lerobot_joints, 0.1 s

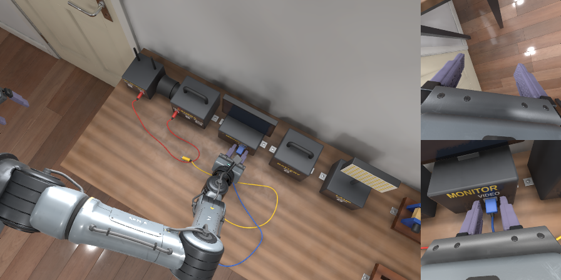R joints 1 81 -67 91 33 -14 -93, 407 -577 937, 82 -13 -55, -16 -99 0, 35. L joints -28 -8 -1 134 40 -108 11, 253 206 983, 4 -33 -94, -79 57 -23, 94. Torso joints 674. Base. Camera 90 -600 2110, 26 11 -96, 36 -93 -1
{"right_j1.pos": 1.4, "right_j2.pos": 80.8, "right_j3.pos": -67.3, "right_j4.pos": 91.3, "right_j5.pos": 33.4, "right_j6.pos": -13.8, "right_j7.pos": -93.4, "right_grip.pos": 37, "left_j1.pos": -28.2, "left_j2.pos": -8.1, "left_j3.pos": -0.8, "left_j4.pos": 133.8, "left_j5.pos": 39.9, "left_j6.pos": -108.2, "left_j7.pos": 10.9, "left_grip.pos": 100, "t1.pos": 673.9, "forward.pos": 0.0, "left.pos": 0.0, "turn_left.pos": 0.0}

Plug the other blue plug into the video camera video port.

{"right_j1.pos": 0.0, "right_j2.pos": 83.0, "right_j3.pos": -67.9, "right_j4.pos": 93.9, "right_j5.pos": 35.3, "right_j6.pos": -14.6, "right_j7.pos": -93.2, "right_grip.pos": 37, "left_j1.pos": -28.3, "left_j2.pos": -8.2, "left_j3.pos": -0.9, "left_j4.pos": 133.8, "left_j5.pos": 39.9, "left_j6.pos": -108.1, "left_j7.pos": 10.9, "left_grip.pos": 100, "t1.pos": 674.0, "forward.pos": 0.0, "left.pos": 0.0, "turn_left.pos": 0.0}
